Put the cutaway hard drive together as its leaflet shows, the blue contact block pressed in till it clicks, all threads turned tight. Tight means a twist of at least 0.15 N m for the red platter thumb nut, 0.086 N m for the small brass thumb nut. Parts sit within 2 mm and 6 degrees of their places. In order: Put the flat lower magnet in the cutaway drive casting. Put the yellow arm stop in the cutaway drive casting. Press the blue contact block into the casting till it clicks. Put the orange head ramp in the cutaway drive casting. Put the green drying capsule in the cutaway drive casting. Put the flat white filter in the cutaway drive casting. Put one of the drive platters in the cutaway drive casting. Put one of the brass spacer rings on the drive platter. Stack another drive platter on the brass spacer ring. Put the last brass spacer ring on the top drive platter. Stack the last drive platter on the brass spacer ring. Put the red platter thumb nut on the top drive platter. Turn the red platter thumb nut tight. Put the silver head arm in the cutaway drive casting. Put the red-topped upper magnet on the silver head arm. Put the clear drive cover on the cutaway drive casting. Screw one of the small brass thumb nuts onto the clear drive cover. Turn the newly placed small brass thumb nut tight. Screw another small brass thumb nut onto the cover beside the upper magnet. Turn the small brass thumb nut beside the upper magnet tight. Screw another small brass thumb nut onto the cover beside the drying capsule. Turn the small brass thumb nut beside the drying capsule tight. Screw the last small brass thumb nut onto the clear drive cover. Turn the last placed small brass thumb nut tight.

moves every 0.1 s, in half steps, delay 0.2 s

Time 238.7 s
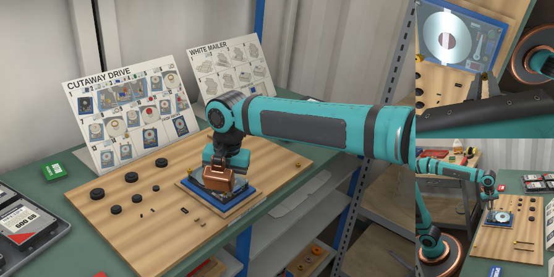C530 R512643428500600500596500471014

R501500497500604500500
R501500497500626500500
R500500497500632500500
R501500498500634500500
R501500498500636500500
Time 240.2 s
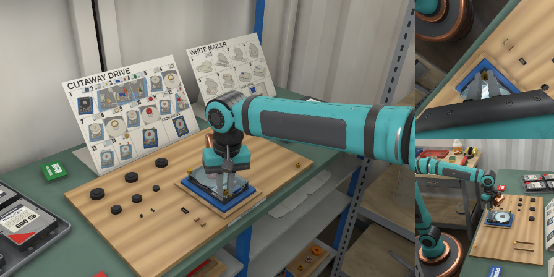C530 R512643428500600500400500501014

R502500500500634500500
R502500499500634500500
R502500499499634498500
R501500498498634499500
R501500498498634499500
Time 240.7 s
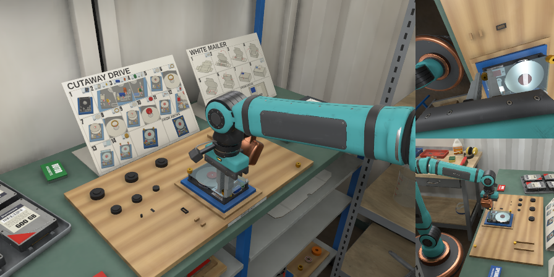C530 R512643428500600500451499587014

R503500499500632500500
R502500498500612500500
R502500498500588500500
R501500498500552500500
hold
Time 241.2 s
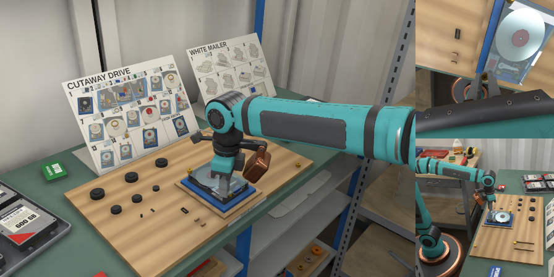C530 R512643428500600500539500592014

hold
hold
R502500499500500500510
R502500499500500500507
R502498499500498500500
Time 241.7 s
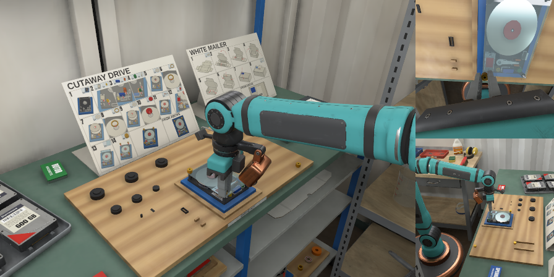C530 R512643428500600500549500587024

R501496497500484500500
R501494497500464500500
R502494499500428500500
R502496499500396500500
R502498499500374500500
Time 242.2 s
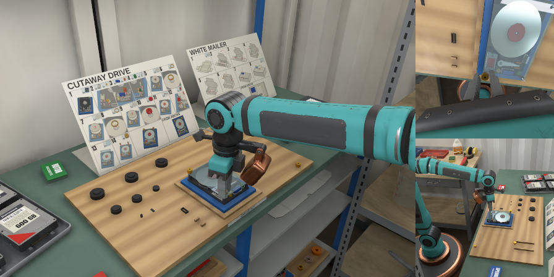C530 R512643428500600500530500595021

R502498498500368500500
R502498498500366500500
R501498498500368500500
R501498498500368500500
R501498498500366500500
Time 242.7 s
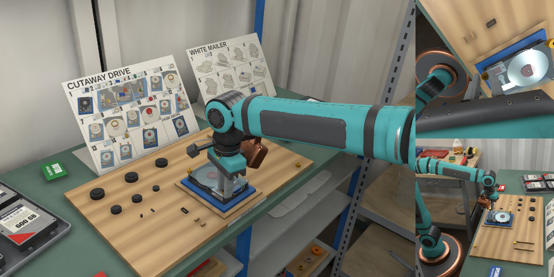C530 R512643428500600500435500576021

R502498499501366502500
R502498499501366502500
R502498500500368502500
R502498500500368500500
R502498498500366500500
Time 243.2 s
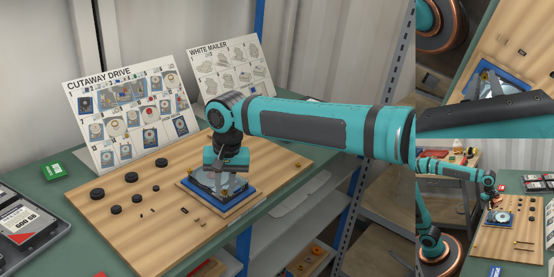C530 R512643428500600500402500483021

R501498498500366500500
R501498498499366502500
R501498499499368501500
R502498499500368500500
R502498499500366500500
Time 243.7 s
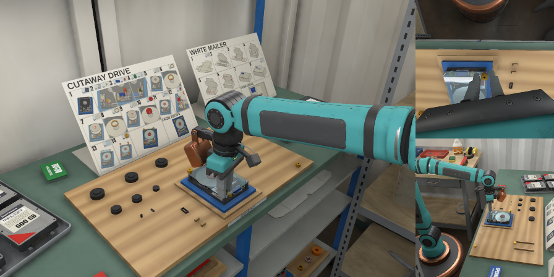C530 R512643428500600500465500406021

R502498500500366500500
R500498500500366500500
R501496498500368500500
R501496498500368500500
R501498498499366502500
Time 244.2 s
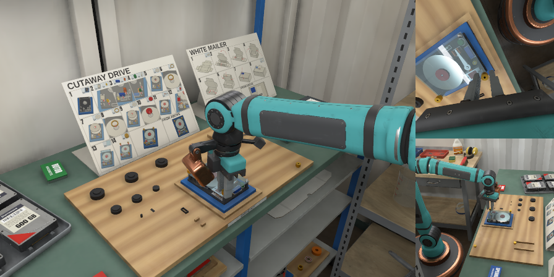C530 R512643428500600500564500423021

R502498499498368501500
R502498499500374500500
R502498499500388500500
R502498500500424500500
hold
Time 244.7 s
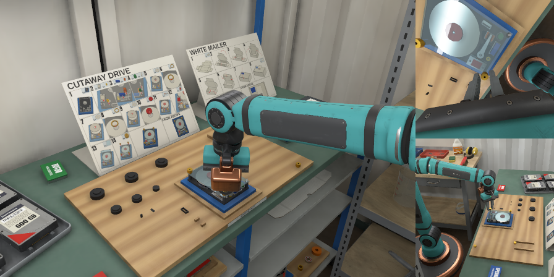C530 R512643428500600500599500511021

hold
R501498498500500500494
hold
R501498498500500500495
hold
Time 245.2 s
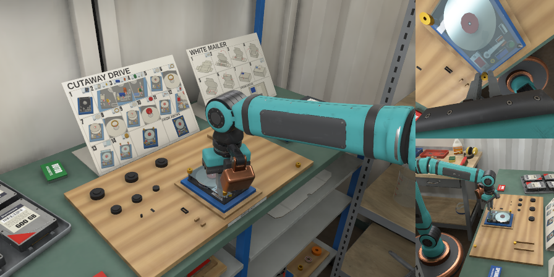C530 R512643428500600500596500527015

R501498498500508500495
R502498499500546500500
R502498499500590500500
R502498498500620500500
R502498498500630500500
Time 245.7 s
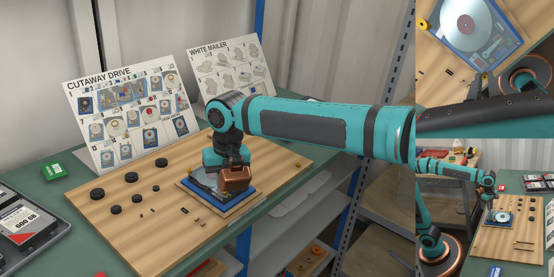C530 R512643428500600500600500493014

R502498498500632500500
R502498499500632500500
R502498499500632500500
R501498499500632500500
R501498498500632500500
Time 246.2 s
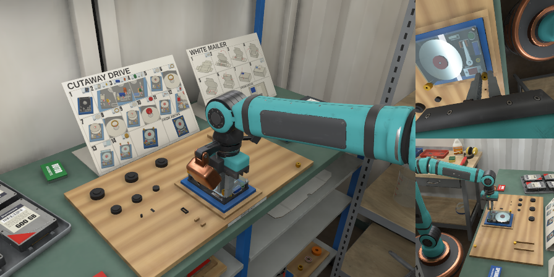C530 R512643428500600500555500416014

R501498498500632500500
R502498498500630500500
R502498498500630500500
R501498498500632500500
R502498499500632500500
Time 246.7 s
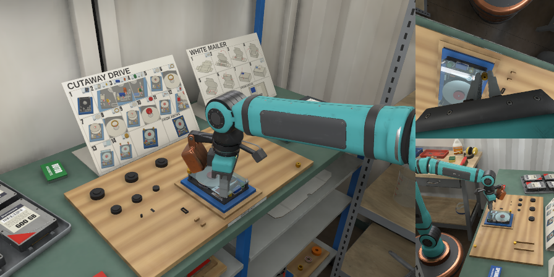C530 R512643428500600500457500410014

R502498499500632500500
R501498498500632500500
R501498498500632500500
R501498498500632500500
R502498498500632500500
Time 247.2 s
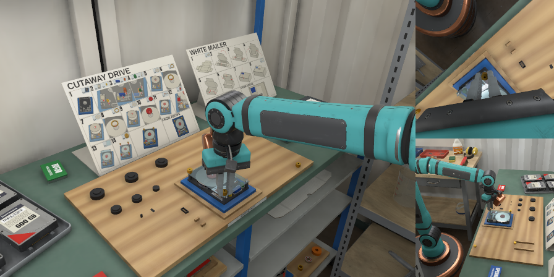C530 R512643428500600500400500491014

R502498498498632500500
R501498497500632500500
R502498499500632500500
R501498499499632499500
R501498498498630499500
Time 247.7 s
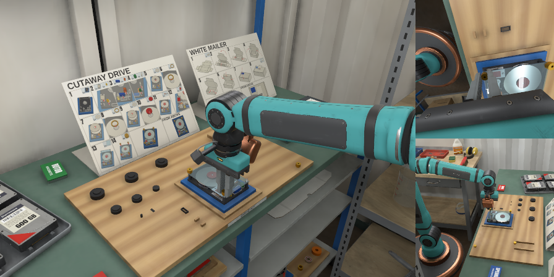C530 R512643428500600501441499581014

R501496498498630499500
R500496498500626500500
R502496498500602500500
R502496498500570500500
R501496497500536500500
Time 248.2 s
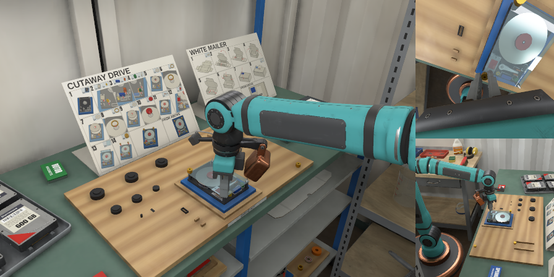C530 R512643428500600500534500594014

hold
hold
hold
R502496499500500500510
R502496499500500500507
hold
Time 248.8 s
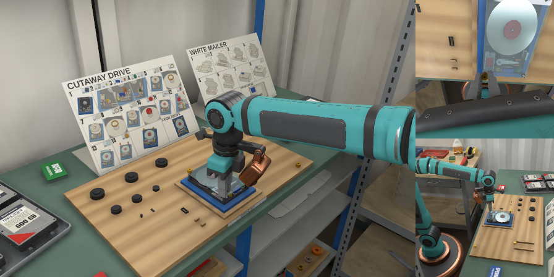C530 R512643428500600500549500587014

hold
R502500499500498500500
R501500497500484500500
R501500497500464500500
R501498497500428500500
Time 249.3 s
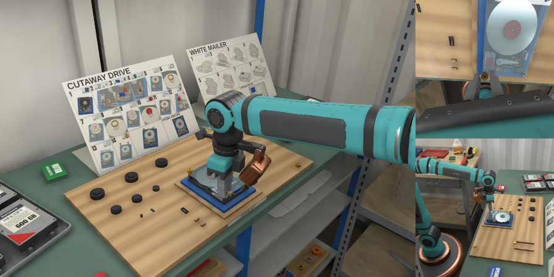C530 R512643428500600500546500589021

R502498499500396500500
R502498499501374502500
R502498500500368502500
R502498498500366500500
R501498498500366500500
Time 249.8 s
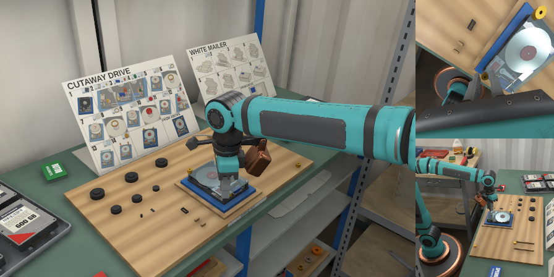C530 R512643428500600500472500596021

R501498498500368500500
R501498498500368500500
R502498499501368502500
R502498499501366502500
R502498500500366502500
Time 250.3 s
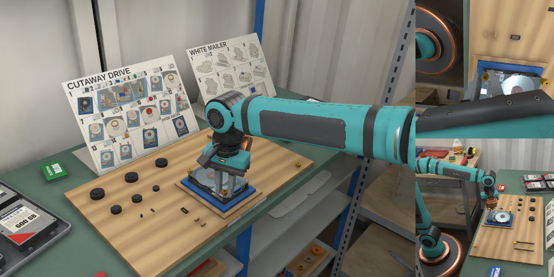C530 R512643428500600500403500524021

R502498500500366500500
R500498498500366500500
R501498498500368500500
R501496498500368500500
R501498499500368500500
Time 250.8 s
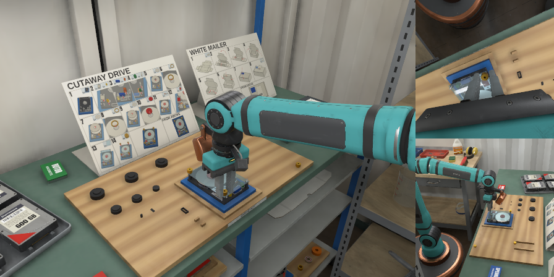C530 R512643428500600500430500428021

R502498499498366501500
R502498499499366503500
R502498500500366502500
R502498500500366500500
R501498498500366500500
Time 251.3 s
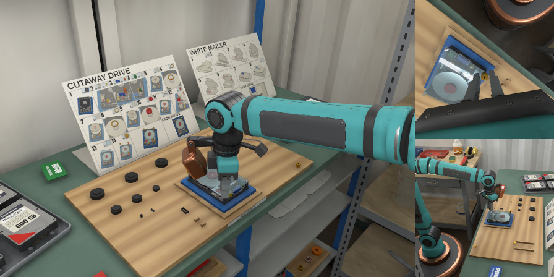C530 R512643428500600500527500404021

R501498498500368500500
R501498498500368500500
R502498499500368500500
R502498499500374500500
R502498499500388500500
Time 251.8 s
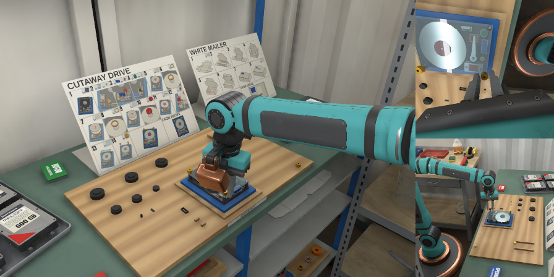C530 R512643428500600500597500475021

R502496500500424500500
hold
R500498498
R501498498500500500494
hold
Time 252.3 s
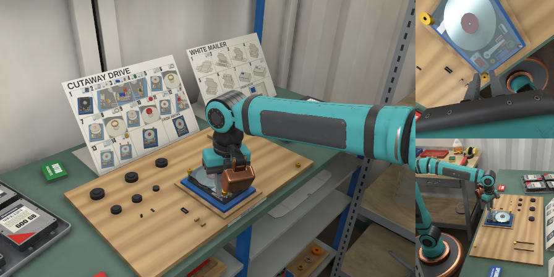C530 R512643428500600500596500527021

R502498499500500500494
R502498499500500500495
hold
R502498499500500500495
R502498499500508500500
R502498499500546500500
R501498498500590500500
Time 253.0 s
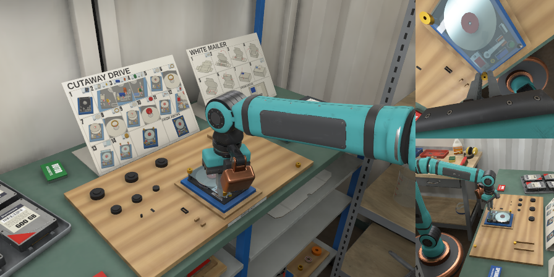C530 R512643428500600500596500527014

R502498498500622500500
R502498498500630500500
R502498500500632500500
R502498499500632500500
R502498499500632500500
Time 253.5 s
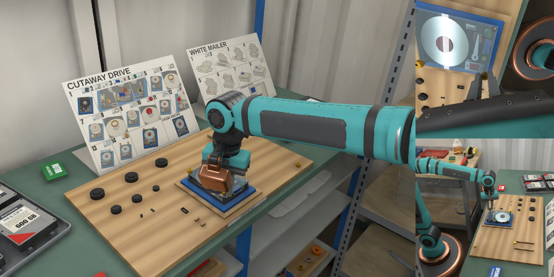C530 R512643428500600500584500445014

R501498499500632500500
R501498498500632500500
R503498499500632500500
R502498498500632500500
R502498498500632500500
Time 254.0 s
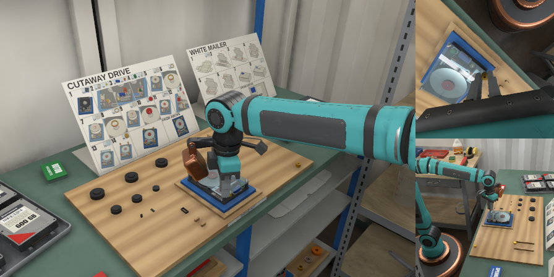C530 R512643428500600500496500400014

R501498498500632500500
R502498499500630500500
R502498499500630500500
R501498498500632500500
R501498498500632500500
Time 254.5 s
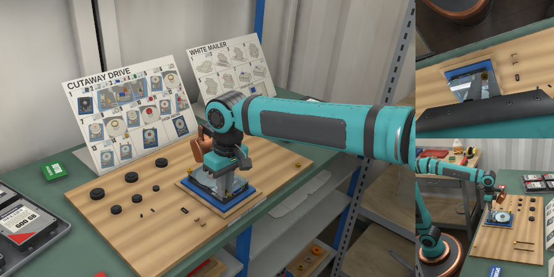C530 R512643428500600500408500461014

R502498499500632500500
R502498498500632500500
R502498498500632500500
R501498497500632500500
R501498497499632498500
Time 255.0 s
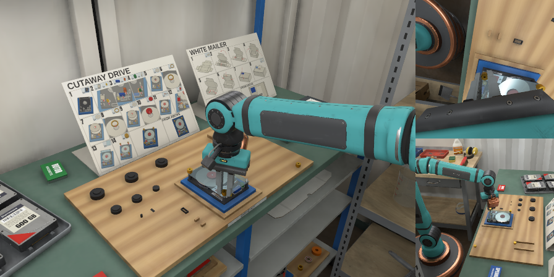C530 R512643428500600501419499559014

R501498499499632499500
R501498498498632499500
R501498498499630502500
R500498498500626502500
R502498498500602500500
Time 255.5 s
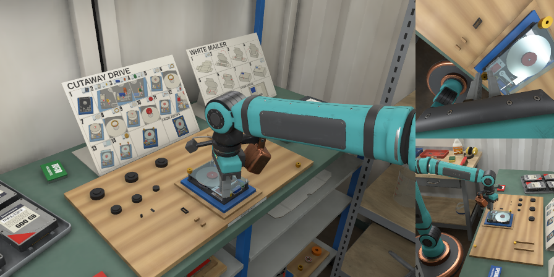C530 R512643428500600500499500600014

R502498498498570500500
R501498497500536500500
hold
hold
hold
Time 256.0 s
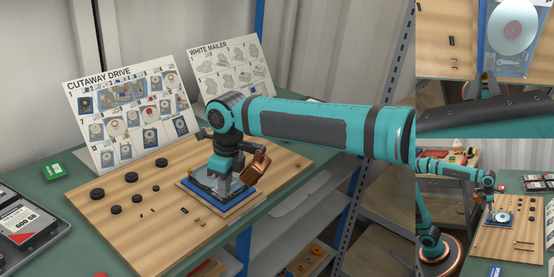C530 R512643428500600500549500587014

R502498499500500500510
R502498499500500500507
hold
hold
R502498499500496500500
R502498499500484500500
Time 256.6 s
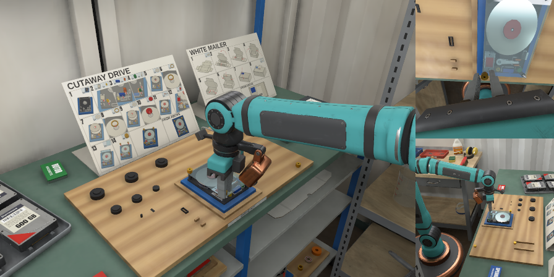C530 R512643428500600500549500587021

R502498499500464500500
R501498497500428500500
R501498497500396500500
R499498498500374500500
R500498500500368500500
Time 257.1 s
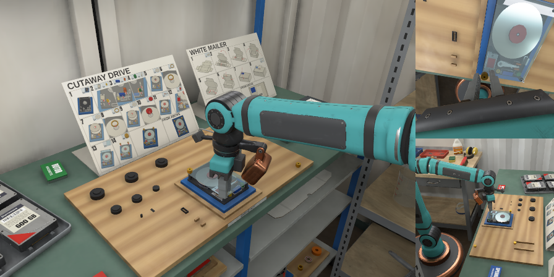C530 R512643428500600500522500598021

R502498500500366500500
R502498499500366500500
R501498498500368500500
R501498498502368501500
R502498499501368502500
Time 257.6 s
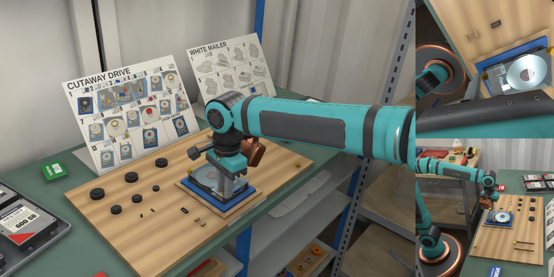C530 R512643428500600500428500569021

R502498499501366502500
R501498498500366500500
R502498498500366500500
R502498498500366500500
R503496499499368502500
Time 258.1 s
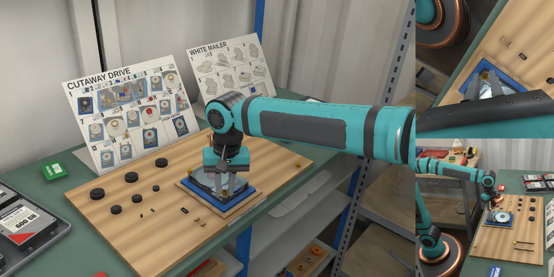C530 R512643428500600500407500462021

R500498500500368500500
R501498499500368500500
R502498499500366500500
R502498499498366501500
R502498500500366500500
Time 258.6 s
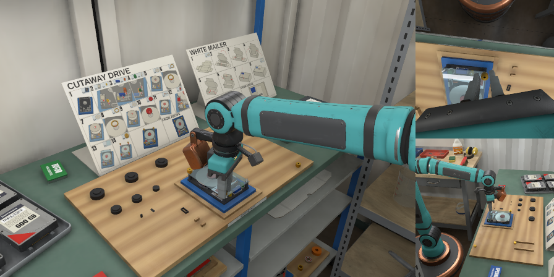C530 R512643428500600500475500403021

R500498500500366500500
R501498498500366500500
R501498498500368500500
R501498498500368500500
R502496499500368500500
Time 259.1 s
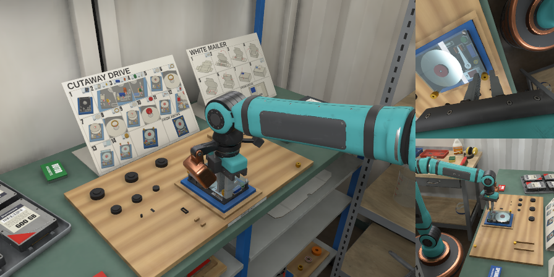C530 R512643428500600500572500430021

R502498499500374500500
R502498499500388500500
R502498498500424500500
hold
hold
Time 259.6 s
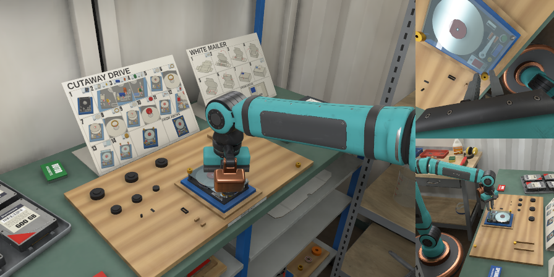C530 R512643428500600500598500519021

R500498500500500500494
hold
hold
R502498499500500500495
hold
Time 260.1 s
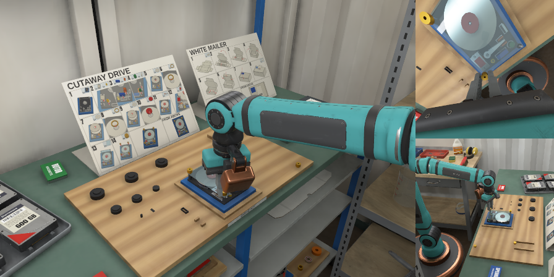C530 R512643428500600500596500527015

R502498499500500500495
R502498499500508500500
R502498499500546500500
R502498499500590500500
R502498498500622500500
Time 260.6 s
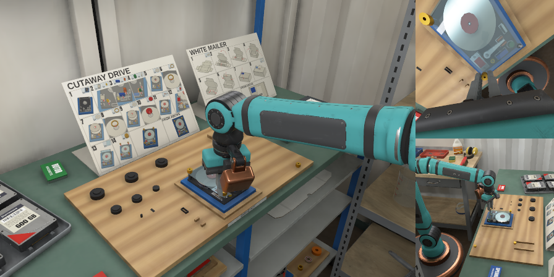C530 R512643428500600500598500520014

R502498498500630500500
R502498498500632500500
R501498497500632500500
R502498499500632500500
R501498499500632500500
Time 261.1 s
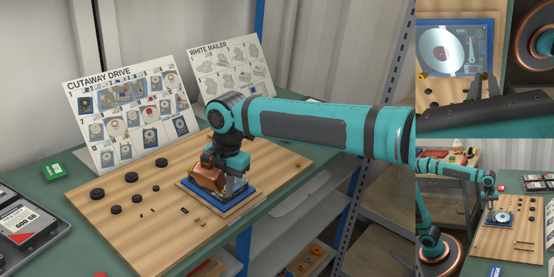C530 R512643428500600500571500429014

R501498498500632500500
R501498498500632500500
R502498498500630500500
R502498498500630500500
R501498498500632500500
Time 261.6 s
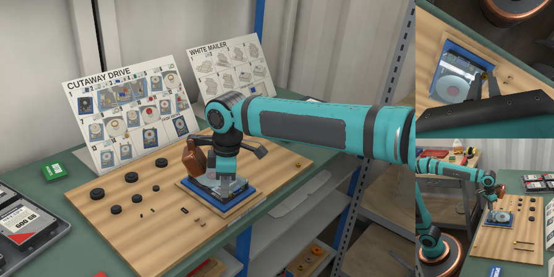C530 R512643428500600500476500403014

R502498499500632500500
R502498499500632500500
R501498498500632500500
R501498498500632500500
R502498499500632500500
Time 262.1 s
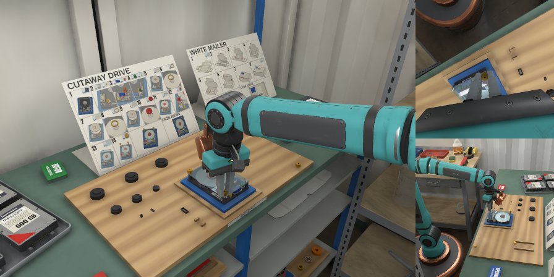C530 R512643428500600500404500471014

R502498498500632500500
R502498498500632500500
R502498499499632498500
R502498499499632498500
R501498499499632499500
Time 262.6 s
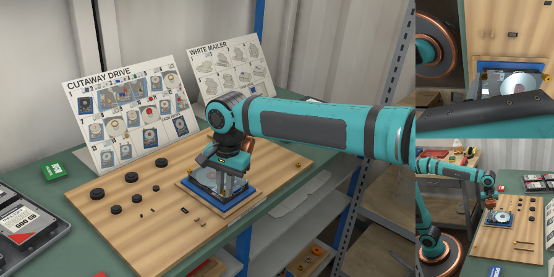C530 R512643428499600500426499567014

R501498498500630500500
R501498498500630500500
R502498498500626500500
R502498498500602500500
R502496498500570500500
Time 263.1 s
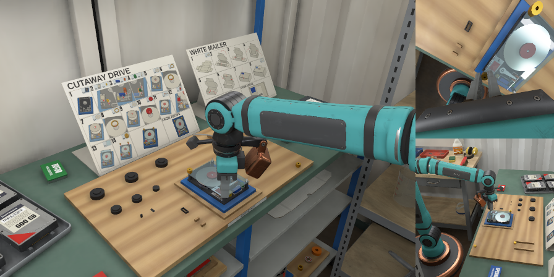C530 R512643428500600500518500598014

R502496499500536500500
hold
hold
hold
hold
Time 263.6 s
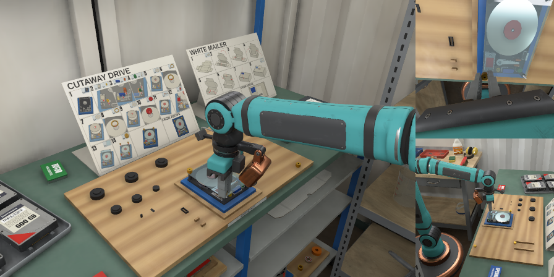C530 R512643428500600500549500587014

hold
hold
hold
hold
R502494499500500500510
R502494499500500500507
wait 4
R502500499500492500500
R502500499500478500500
R502500499500448500500
R502498499500412500500
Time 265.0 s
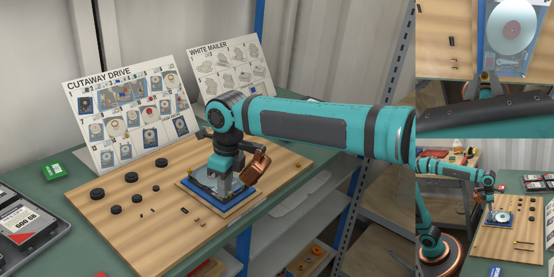C530 R512643428500600500546500589021

R502498499500382500500
R501498498500370500500
R500498498500366500500
R500498498500366500500
R501498498500366500500
